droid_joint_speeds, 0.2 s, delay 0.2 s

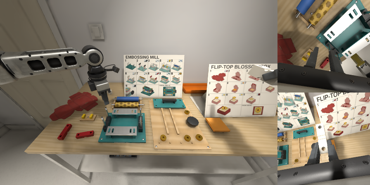R joints 123 95 -81 125 -88 92 30, 368 -394 316, 63 0 -78, 0 -100 0, 20. L joints 101 39 -98 96 98 -88 -1, 465 163 138, 0 0 -100, -85 -53 0, 30. Torso joints 359. Base. Head 0 37. Camera 127 0 441, 80 0 -61, 0 -100 0

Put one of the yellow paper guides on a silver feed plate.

[0.00, 0.00, 0.00, 0.00, 0.00, 0.00, 0.00, 1.00, 0.01, 0.19, 0.00, 0.03, -0.01, -0.03, 0.52, 0.73, 0.000, 0.000, 0.000, 0.00, 0.00, 0.00]
